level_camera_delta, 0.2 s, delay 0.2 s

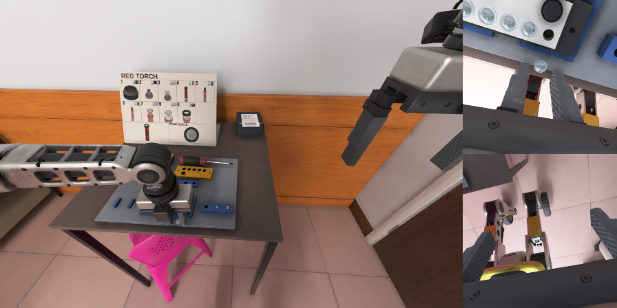R 221 147 163, 0 100 0, 100 0 -6, 110. L -145 420 217, 0 100 0, 100 0 3, 25. Base. Camera 460, 0 66 75, 100 0 0

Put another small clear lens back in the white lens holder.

R500500500 L500509500 B500500500
